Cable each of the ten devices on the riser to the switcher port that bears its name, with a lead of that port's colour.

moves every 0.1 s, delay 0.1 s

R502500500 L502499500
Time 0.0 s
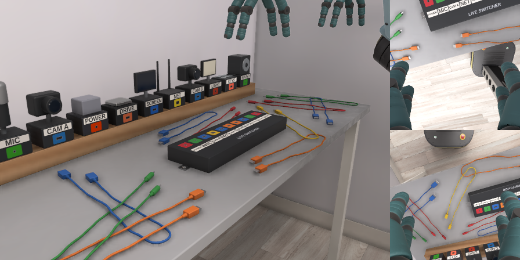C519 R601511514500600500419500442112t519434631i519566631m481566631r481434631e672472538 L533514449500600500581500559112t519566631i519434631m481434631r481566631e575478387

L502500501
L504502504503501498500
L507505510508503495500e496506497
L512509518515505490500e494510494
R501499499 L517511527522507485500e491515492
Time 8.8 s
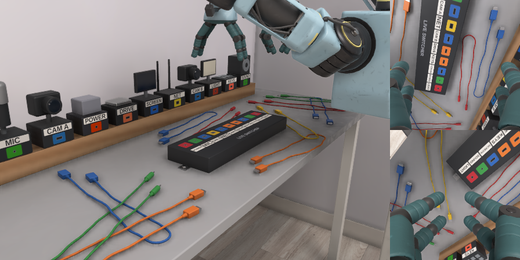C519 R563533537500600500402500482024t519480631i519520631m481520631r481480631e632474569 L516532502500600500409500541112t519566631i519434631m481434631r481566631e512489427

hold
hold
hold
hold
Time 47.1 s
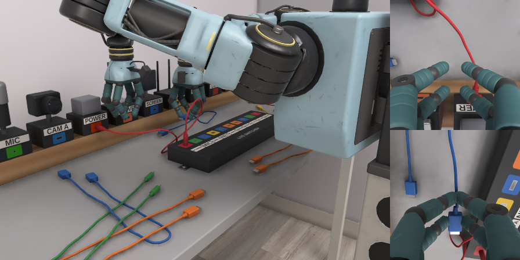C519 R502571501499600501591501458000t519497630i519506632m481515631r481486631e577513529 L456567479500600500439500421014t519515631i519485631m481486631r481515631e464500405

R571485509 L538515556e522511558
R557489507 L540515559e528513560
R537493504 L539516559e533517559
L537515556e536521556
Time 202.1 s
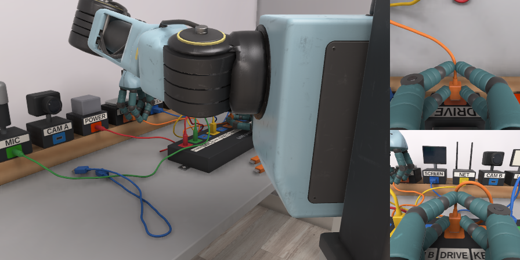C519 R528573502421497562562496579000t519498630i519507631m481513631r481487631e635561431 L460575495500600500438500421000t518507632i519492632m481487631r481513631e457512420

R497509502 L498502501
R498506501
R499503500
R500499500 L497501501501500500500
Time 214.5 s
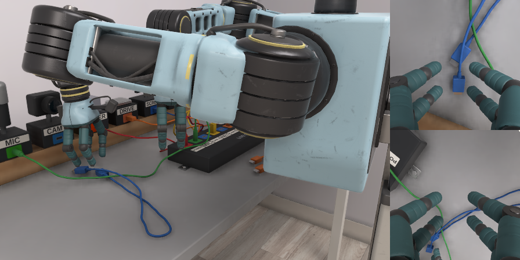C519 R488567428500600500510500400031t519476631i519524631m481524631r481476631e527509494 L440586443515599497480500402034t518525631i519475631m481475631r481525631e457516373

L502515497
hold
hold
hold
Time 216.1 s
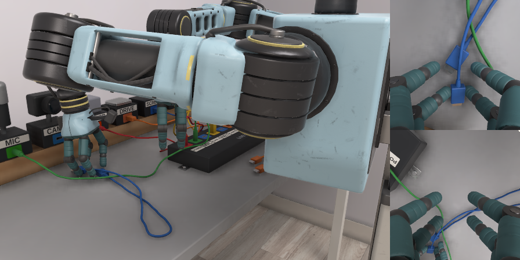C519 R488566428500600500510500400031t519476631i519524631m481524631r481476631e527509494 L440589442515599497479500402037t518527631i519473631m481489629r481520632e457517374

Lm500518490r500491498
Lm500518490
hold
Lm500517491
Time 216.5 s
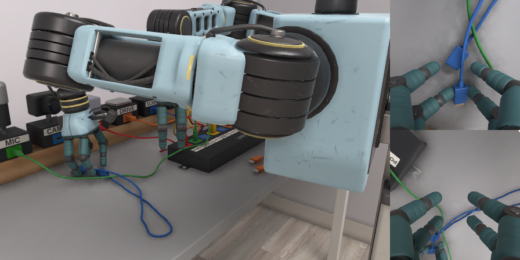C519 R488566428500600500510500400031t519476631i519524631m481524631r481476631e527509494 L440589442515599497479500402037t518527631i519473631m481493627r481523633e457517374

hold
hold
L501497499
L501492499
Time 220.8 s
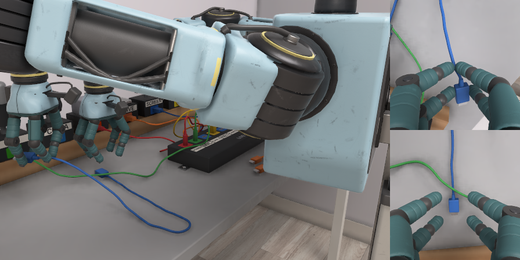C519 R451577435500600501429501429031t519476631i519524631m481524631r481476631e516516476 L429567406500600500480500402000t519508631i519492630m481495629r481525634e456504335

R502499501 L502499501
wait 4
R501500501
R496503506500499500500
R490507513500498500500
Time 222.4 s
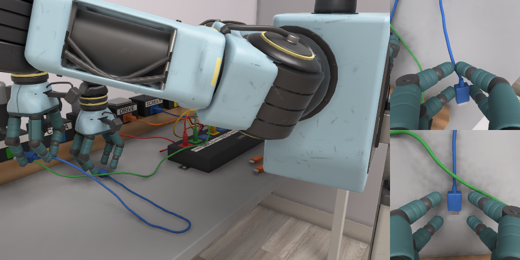C519 R447589441500600501432500426031t519476631i519524631m481524631r481476631e515523474 L429566406500600500480500402000t519507630i519492630m481495629r481526634e456504335

R518503485
R514500489
R509499494
hold
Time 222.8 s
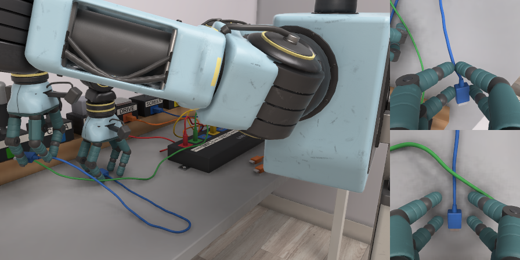C519 R451590437500600501432500427031t519476631i519524631m481524631r481476631e515522476 L429566406500600500480500402000t519507630i519492630m481495629r481526634e456504335

R503499499
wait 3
R502501500
R502503500
hold
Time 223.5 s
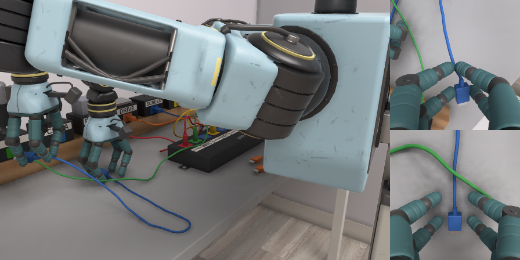C519 R451590436500600500432500427031t519476631i519524631m481524631r481476631e516522476 L429566406500600500480500402000t519507630i519492630m481495629r481526634e456504335

hold
hold
Rt500505500i500496500m500495500r500505500
hold
Ri500496500m500495500r500505500
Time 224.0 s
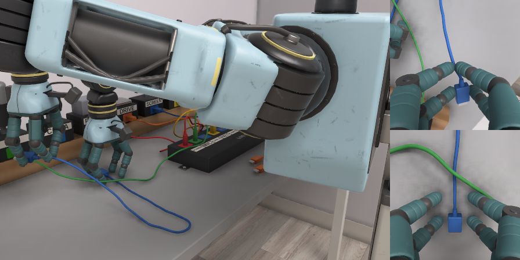C519 R451590436500600500432500427027t519479631i519522631m481523631r481478631e516522476 L429566406500600500480500402000t519507630i519492630m481495629r481526634e456504335

Rt500505500i500496500m500495500r500505500
Ri500496500m500495500r500505500
Rt500505500i500496500m500495500r500505500
Rt500505500i500496500m500495500r500505500
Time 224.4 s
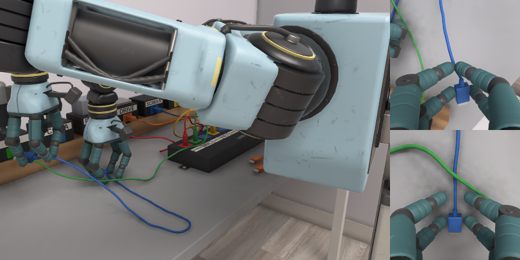C519 R451590436500600500432500426018t519484631i519518631m481519631r481483631e516522476 L429566406500600500480500402000t519507630i519492630m481495629r481526634e456504335

Rt500505500i500496500m500497500r500503500
Rt500505500i500496500m500499499r500500499
Rt500505500i500496500m500499499r500500499
Rt500505500i500496500
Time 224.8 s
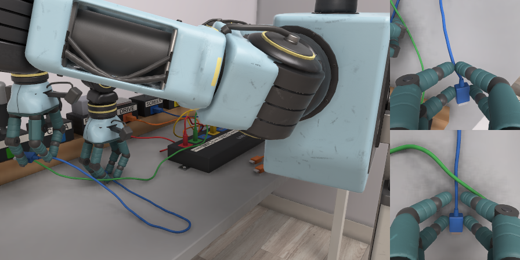C519 R451590436500600500432500426008t519490631i519514631m481519632r481484632e516522476 L429566406500600500480500402000t519507630i519492630m481495629r481526634e456504335

Rt500505500i500496500m500499500
Rt500505500i500496500
Rt500505500i500495500
Rt500506500
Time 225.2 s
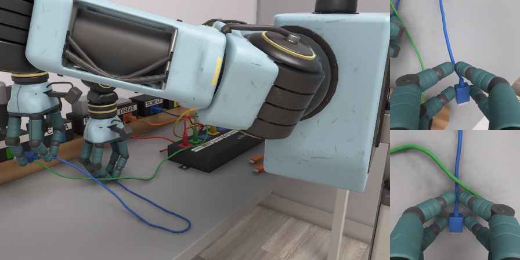C519 R452590436500600500432500426000t519494631i519511631m481519631r481484631e516522476 L429566406500600500480500402000t519507630i519492630m481495629r481526634e456504335

Rt500514493i500480490m500479492r500520492
Rt500526482i500462473m500461477r500537477
Rt500534472i500452456m500452462r500547462
Ri500453457
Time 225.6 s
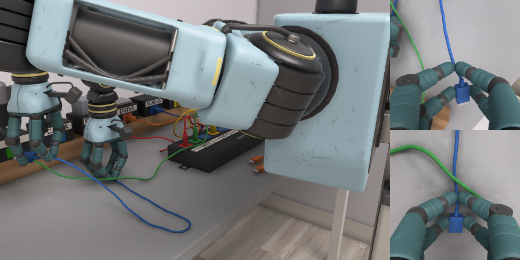C519 R452590436500600500432500426000t519496632i519510632m481516631r481486630e516522476 L429566406500600500480500402000t519507630i519492630m481495629r481526634e456504335

Rt500531475i500455458
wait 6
R501498500
R501495500
R501487500
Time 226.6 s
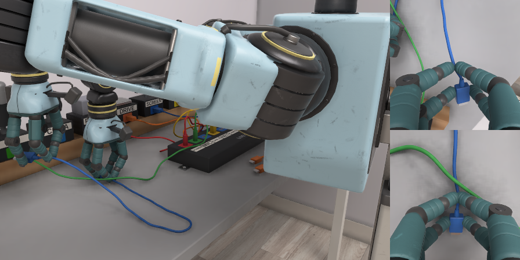C519 R451590436500600500432500427000t519498630i519508631m481516631r481487630e516522476 L429566406500600500480500402000t519507630i519492630m481495629r481526634e456504335

R502477500
R502469501
R502465500
R501470501
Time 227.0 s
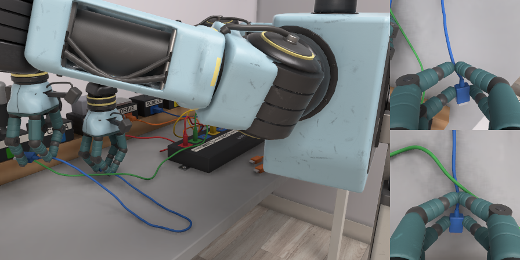C519 R452583436500600500432500427000t519499630i519508631m481516631r481487630e516519477 L429566406500600500480500402000t519507630i519492630m481495629r481526634e456504335

R501481500
R501490501
hold
hold
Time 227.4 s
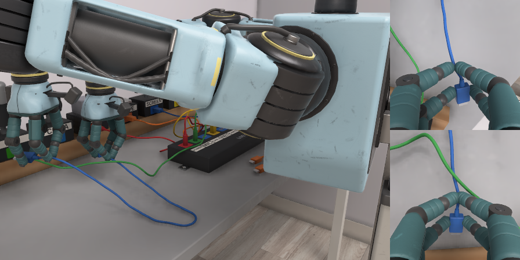C519 R451577436500600500432500426000t519499630i519508631m481516631r481487630e516517477 L429566406500600500480500402000t519507630i519492630m481495629r481526634e456504335

hold
R502491500500495502500e501493501 L501495500
R502483500500489504500 L501490500
R502477500501476509500 L500484499
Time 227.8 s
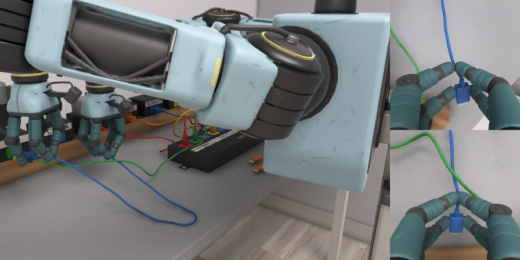C519 R451576436499600500434500425000t519499630i519508631m481516631r481487630e516516477 L429566406500600500480500402000t519507630i519492630m481496629r481526634e456504335

R502474500502465514500 L500480497499500500500
R502475500505455518500 L496478493498499500500e502492501
R502476500508449520500 L493477489497498500500e503490500
R501478500511447521500 L489478485497498500500
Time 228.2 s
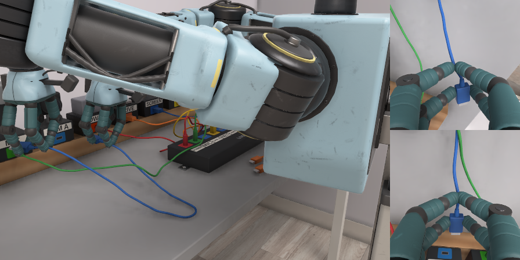C519 R451568436481598500473495404000t519499630i519508631m481516631r481487630e521511485 L428559404500600498480498402000t519506630i519492630m481496629r481526634e457501334

R500479500514447522500e517487522 L486481481496497500500
R499480500518448522500e517487520 L485483479496497500500
R499480500521449522500e517487518 L484485477495497500500
R498480500524450522500e515489515 L483487477495497500500
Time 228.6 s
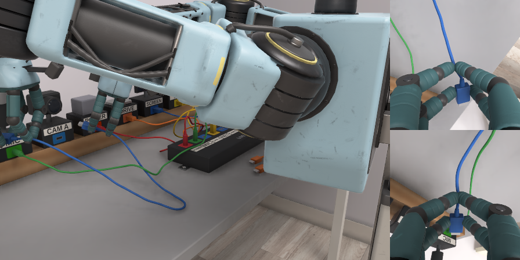C519 R450561436458591500528513405000t519499630i519508631m481516631r481487630e526506491 L423554398501600494483495402000t519506630i519492630m481496629r481526634e458500333

R497480500527451522500e515488513 L483488476495497500500
R495479500529454522500e513487510 L483490477496498500500
R493479500531457521500 L484491478496498500500
R491478499527465518500 L486492480
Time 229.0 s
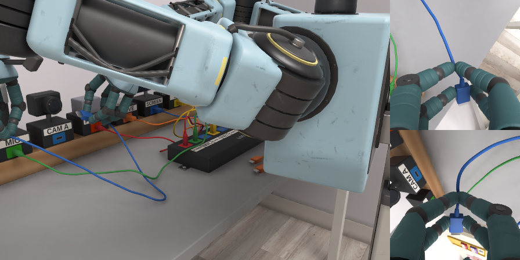C519 R448556436440580499560544433000t519499630i519508631m481516631r481487630e530504494 L418551391501600491486491401000t519507630i519492629m481496628r481526634e458499332

R491480499522474514500 L489493483
R493484500514485509500 L493495489
L497497494
R499496501503497502500
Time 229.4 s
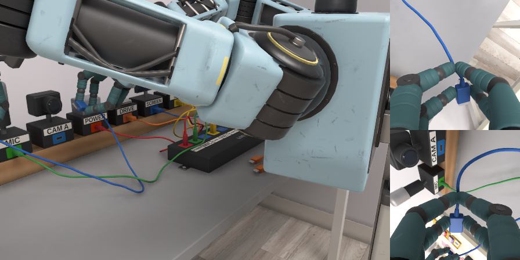C519 R445550436429571498567565464000t519499630i519508631m481516631r481487630e532500495 L414549386501599489486489402000t519506630i519493629m481496628r481527634e459499331

hold
L501499500
hold
B500500499
B497501490
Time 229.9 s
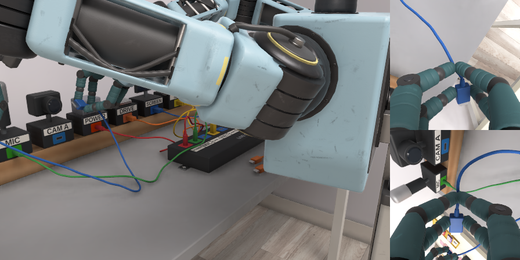C519 R444549436429570498567567466000t519499630i519508631m481516631r481487630e532500495 L414549386501599489486489402000t519506630i519493629m481496628r481527634e459499331

B492503475
B489504465
B490504469
B495502484
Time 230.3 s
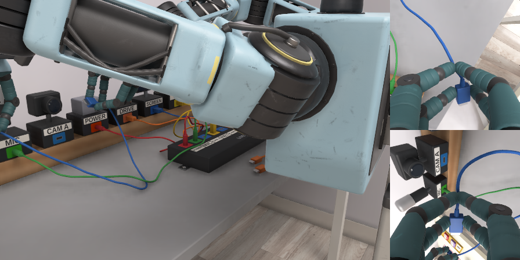C519 R450549442429570503564567462000t519499630i519508631m481516631r481487630e540499495 L416549394500599489479489403000t519506630i519493629m481496628r481527634e457499335

B499500495
hold
B499500498
B499501497
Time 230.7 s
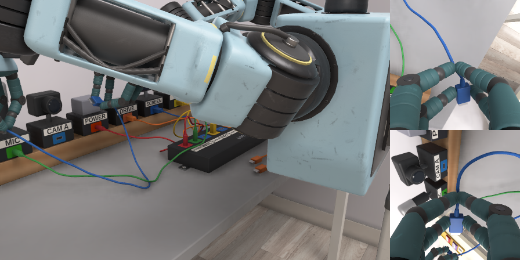C519 R451549444429570505563566460000t519499630i519508631m481516631r481487630e544500495 L416549397500599488478489403000t519506630i519493629m481496628r481527634e456499338

B498501495
B498501494
B498500493
B498501492
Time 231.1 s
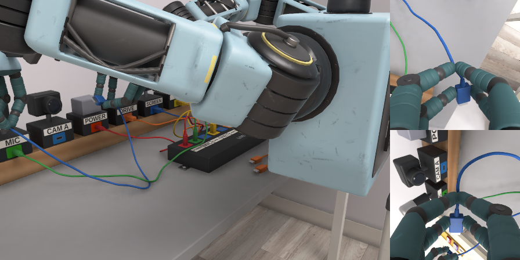C519 R453549444429570506563567460000t519499630i519508631m481516631r481487630e546499494 L417549398500599489476489404000t519506630i519493629m481496628r481527634e456499338

B497501491
B496501490
B496501490
B497501489
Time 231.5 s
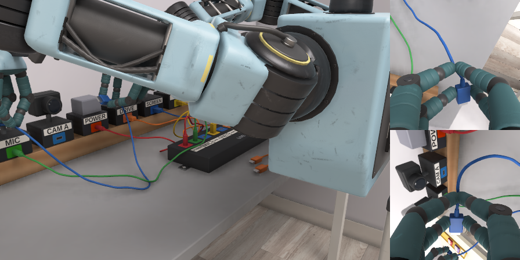C519 R455549447429570508562567458000t519499630i519508631m481516631r481487630e550500494 L418549401500599489474489404000t519506630i519493629m481496628r481527634e456499340

B497501487
B496501486
B495502486
B495502486
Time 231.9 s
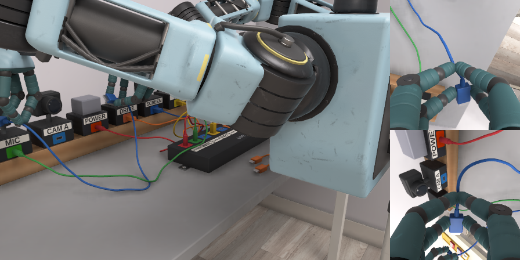C519 R459549450430570511560566455000t519499630i519508631m481516631r481487630e556500493 L420549406499599488470489405000t519506630i519493629m481496628r481527634e455499344

B495502485
B495502484
B495502483
B495502483
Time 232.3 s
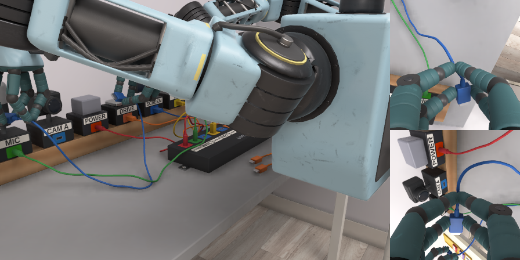C519 R463549452430570513558567453000t519499630i519508631m481516631r481487630e560500492 L422549410499599489466489407000t519506630i519493629m481496628r481527634e454499346

B495502483
B494502482
B494501481
B494502481
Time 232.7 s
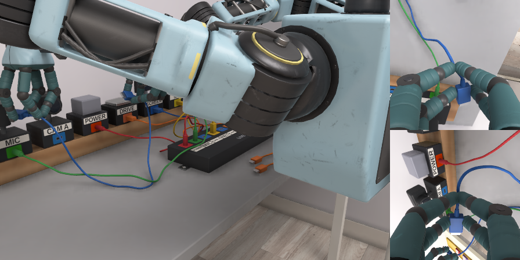C519 R468549456431570517555567450000t519499630i519508631m481516631r481487630e569500490 L425549416498599489460489409000t519506630i519493629m481497628r481527634e454499351

R502499500 B495502482
B494502482
B494502481
B494502481
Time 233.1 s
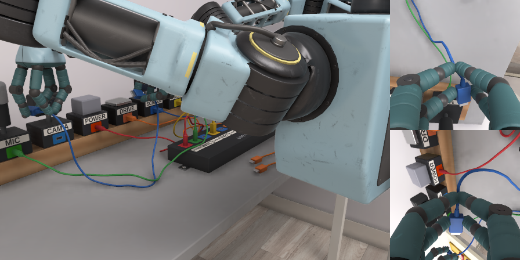C519 R473549459432570521553567447000t519499630i519508631m481516631r481487630e574500488 L428549421498599489456489411000t519506630i519493629m481497628r481527634e453499354

B494502481
B494502482
B494502481
B495502482
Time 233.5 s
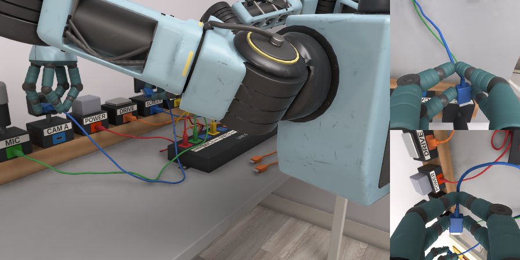C519 R478549462433570524550567444000t519499630i519508631m481516631r481487630e581499485 L431549427497599489451489413000t519506630i519493629m481497628r481527634e453499358

B495502482
B495502483
B494502483
B495502483
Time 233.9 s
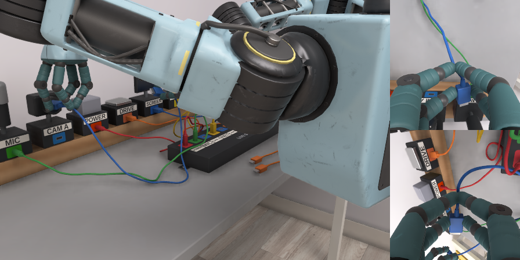C519 R484549465435570528547567442000t519499630i519508631m481516631r481487630e587500483 L435549432496599489447489416000t519506630i519493629m481497628r481527634e453499362

B495502484
B495501484
B495501485
B496502486
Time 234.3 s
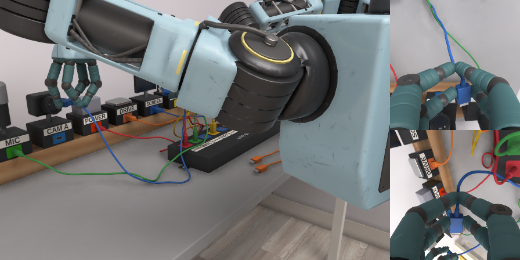C519 R489549467436570531544567440000t519499630i519508631m481516631r481487630e593499480 L438549436496599489443489419000t519506630i519493629m481497628r481527634e454499366

B496502487
B496501488
B496501488
B497501489
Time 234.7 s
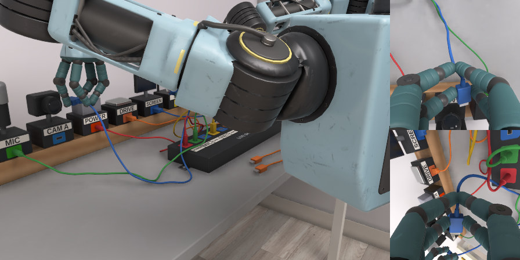C519 R493549468437570533541567438000t519499630i519508631m481516631r481487630e599500477 L442549440495599489440489421000t519506630i519494629m481497628r481527634e454499370

B497501490
B497501491
B497501492
B498501493
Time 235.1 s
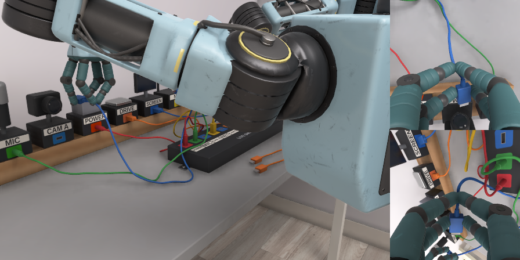C519 R496549469438570535540567437000t519499630i519508631m481516631r481487630e601500475 L444549442495599490438489422000t519506630i519494629m481497628r481527634e454499371

B498501494
B499500495
B499500496
hold
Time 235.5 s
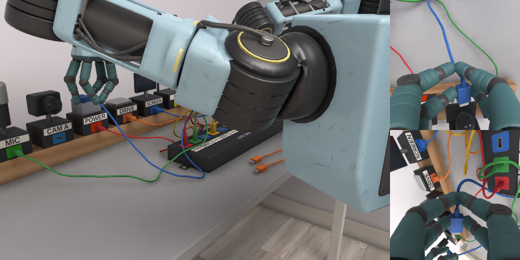C519 R498549470439570536539567436000t519499630i519508631m481516631r481487630e603500474 L445549444495599490437489423000t519506630i519494629m481497628r481527634e454499373

B499501499
B499500497
B495502485
B490503468
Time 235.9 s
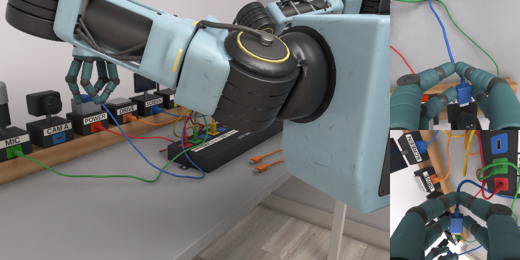C519 R499549470439570537538567436000t519499630i519508631m481516631r481487630e604500473 L446549444495599490436489424000t519506630i519494629m481497628r481527634e455499373

B486505456
B486505456
B490504467
hold
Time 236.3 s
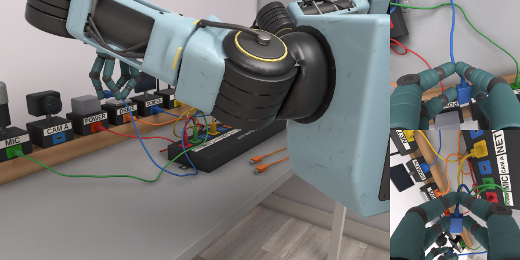C519 R512549473443570544530567432000t519499630i519508631m481516631r481487630e616499465 L457549453493599491427489432000t519506630i519494629m481497628r481527634e456499381

hold
hold
hold
hold
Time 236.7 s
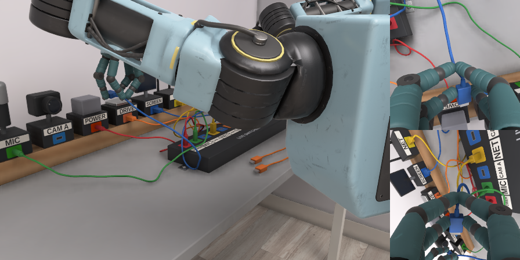C519 R513549474444570544530566431000t519499630i519508631m481516631r481487630e619500463 L457549455494599490427489433000t519506630i519494629m481497628r481527634e457499383

hold
hold
hold
hold
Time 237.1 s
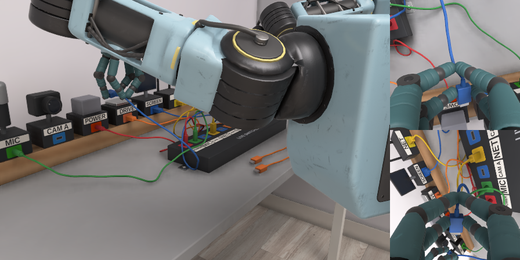C519 R513549473444570544530567432000t519499630i519508631m481516631r481487630e619499463 L458549455494599490427489433000t519506630i519494629m481497628r481527634e457499383

R497503502505496499500 L496502497
R493506505511491498500 L490505495
R490510508522483496500 L481510492499499501500
R489511508532476494500 L474513491498498501500
